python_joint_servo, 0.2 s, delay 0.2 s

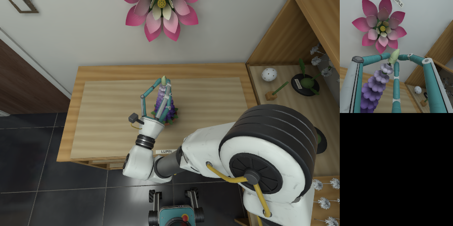R joints 143 -16 -136 124 56 -107 -115, 629 44 1111, 93 -35 10, -35 -93 5, 18, tips 0 -25 202, 10 5 200, -9 6 200. Torso joints 245. Base. Camera 302 59 1587, 40 -4 -91, -5 -100 2
arm.servo_j([2.499, -0.272, -2.373, 2.163, 0.974, -1.871, -2.003])
arm.gripper.move(0.018)
arm.move_thumb(0.000, -0.025, 0.202)
arm.move_index(0.010, 0.005, 0.200)
arm.move_middle(-0.009, 0.006, 0.200)
torso.move(0.245)
base.move(0.000, 0.000, 0.000)

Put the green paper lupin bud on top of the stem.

arm.servo_j([2.490, -0.278, -2.378, 2.161, 0.973, -1.875, -1.996])
arm.gripper.move(0.004)
arm.move_thumb(0.000, -0.021, 0.201)
arm.move_index(0.008, 0.001, 0.199)
arm.move_middle(-0.009, 0.004, 0.199)
